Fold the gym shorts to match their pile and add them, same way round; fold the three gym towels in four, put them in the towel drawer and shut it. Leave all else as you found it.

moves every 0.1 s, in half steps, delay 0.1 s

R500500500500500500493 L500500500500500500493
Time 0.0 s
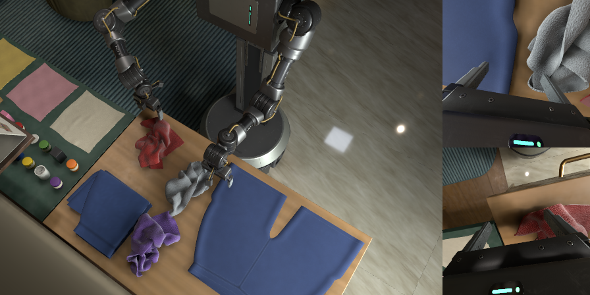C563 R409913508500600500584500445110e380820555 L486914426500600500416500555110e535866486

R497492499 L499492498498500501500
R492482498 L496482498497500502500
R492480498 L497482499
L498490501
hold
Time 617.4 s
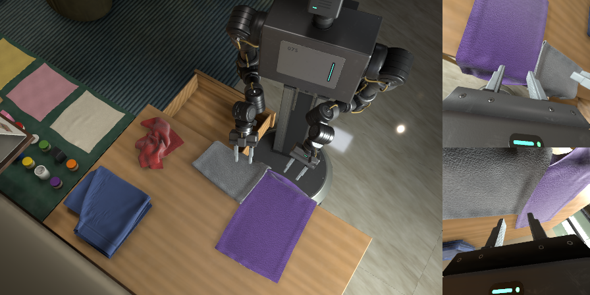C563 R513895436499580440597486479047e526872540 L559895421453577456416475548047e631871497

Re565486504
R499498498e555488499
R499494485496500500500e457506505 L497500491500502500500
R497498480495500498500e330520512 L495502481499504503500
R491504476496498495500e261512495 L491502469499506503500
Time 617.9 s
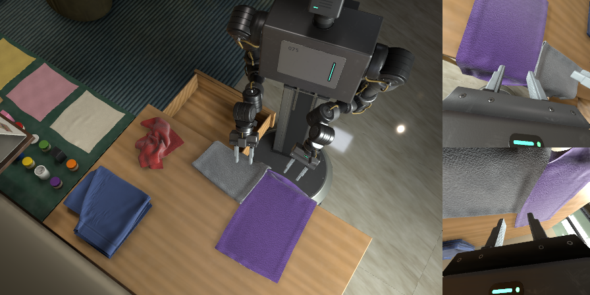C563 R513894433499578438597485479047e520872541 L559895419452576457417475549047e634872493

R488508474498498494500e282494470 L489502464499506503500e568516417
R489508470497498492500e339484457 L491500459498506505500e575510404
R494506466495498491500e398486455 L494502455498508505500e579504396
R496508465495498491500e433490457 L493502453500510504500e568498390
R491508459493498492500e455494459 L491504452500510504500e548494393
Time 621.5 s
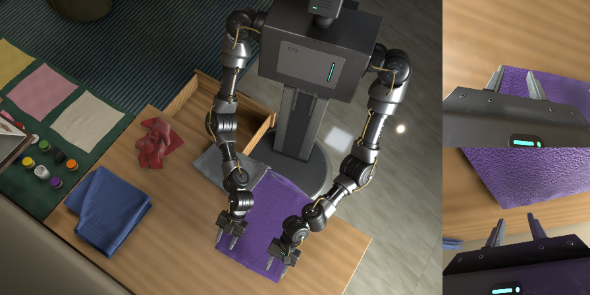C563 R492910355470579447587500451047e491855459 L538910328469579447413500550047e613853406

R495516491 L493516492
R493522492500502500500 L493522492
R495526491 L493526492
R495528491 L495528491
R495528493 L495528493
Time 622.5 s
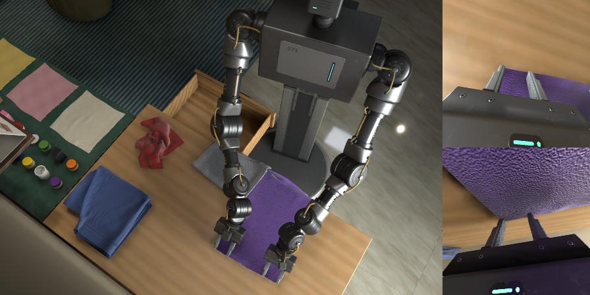C563 R490920352469578446587500450047e496852454 L536920325469578446413500550047e604848405

hold
R502508499502500499496 L501508502501500497496
R503508497502500499490 L499508503501500497490
L497510503
R504508499503500501490 L495508504502500499490
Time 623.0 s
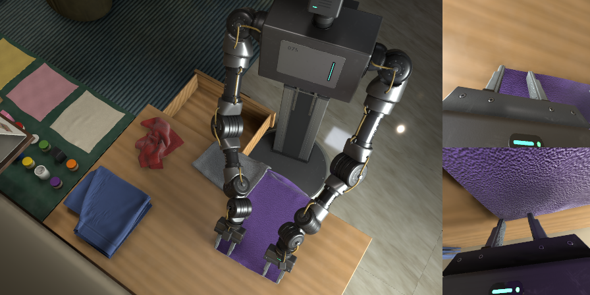C563 R491920351469579446587499450037e497851453 L535920325470579446413501550037e603848405

R504506499 L497508503
R504508499503500501493 L497508503500500500493
R503508497 L497508503
R502506499500500500494 L499508503501500497494
R504508499 L497508503
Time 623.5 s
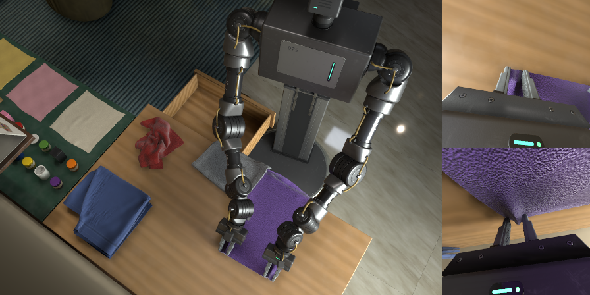C563 R492920350469578446587500450020e498851452 L534920326469578446413500550020e603848405

R500508500503500501493 L497508503502500499493
R502508499 L497508503
R499508498503500501496 L500508500501498497496
R501508497 L498510501
R500508500502500499500 L498508501
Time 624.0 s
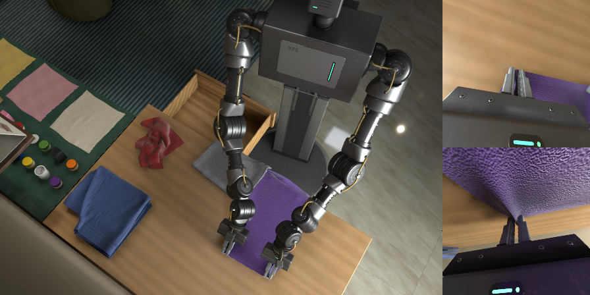C563 R493920350469578446587500450008e499850451 L533920326470579446413501550008e601848406

hold
hold
hold
R500508500502500499495 L503508501500500500495
hold
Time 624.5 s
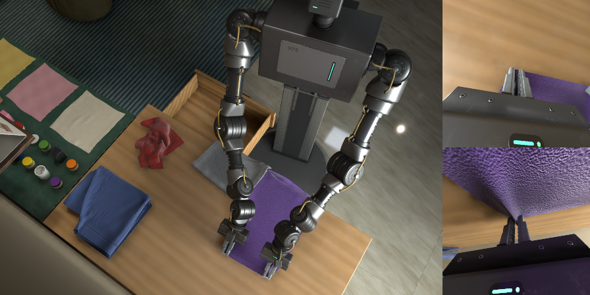C563 R493920349469578446587500450005e499850451 L532920327470578446413501550005e601848406

hold
hold
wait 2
R499496503 L503498501
R504484505 L502486506502500499500
R509470512499498498500 L507470512503502501500
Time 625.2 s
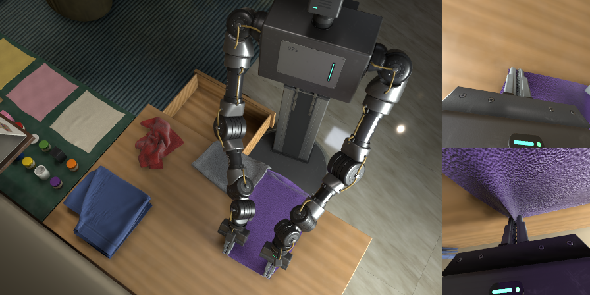C563 R494918350470579447587500450004e499851452 L532919327470579446413501550004e603849406

R514458520496496495500 L511458519503504503500
R518450532495492491500e459528549 L516450532505506507500e560526507
R521448539494490489500 L519448540505508509500
R522452543494490489500 L525452544505508509500
R525454544494490489500 L527454543505508509500
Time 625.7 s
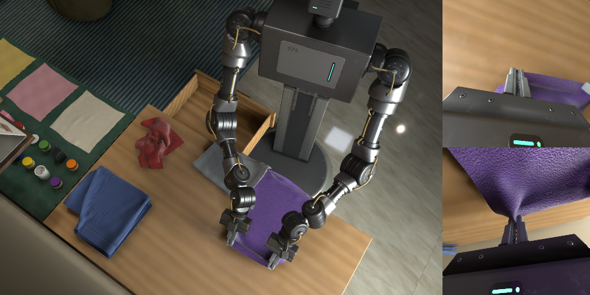C563 R499906358479578442590492456004e490859465 L537906335463579451416494554004e618856410

R526454546494490489500 L527454545505508509500
R526456546494492489500 L526456548503508509500
R526456548495492491500 L526456548503506508500
R526454548495492493500 L526454548503506508500
R528456547495494493500 L527454550504506505500
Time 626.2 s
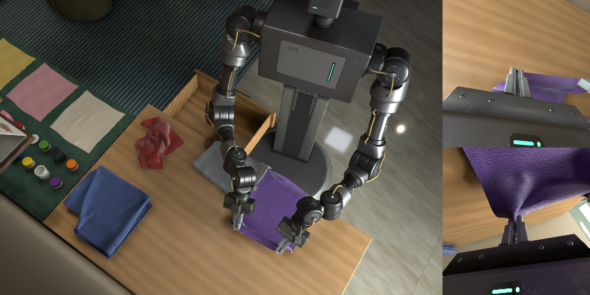C563 R506894370490576436592482464004e490866479 L544894347455577455420487558004e626864419

R529456549495494493500 L528456552504506505500
R530458551495494493500 L528458552504506505500e482518537
R530460551495494493500 L528460553503506508500
R531468550495494493500 L528466553503506508500e478506521
R532474552495492493500 L530474553504506505500e525496487
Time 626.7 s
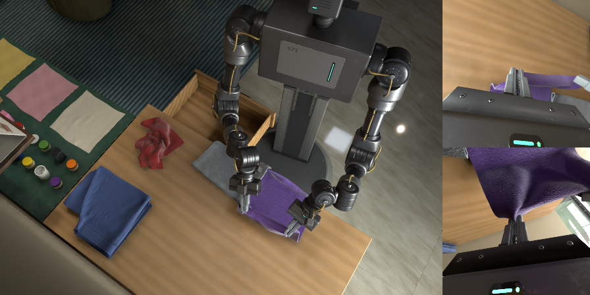C563 R513884383498574433592475470004e497871490 L552883361448575459424482562004e622868429

R532482552495492493500 L530482553504506505500e575488461
R532490552495494493500 L533492554504506505500e596486465
R533498554496496495500 L534502558504504505500e594490482
R534506556497496497500e426496542 L530508559504504505500e589490499
R533512556497496497500e373480526 L529514562e590492512
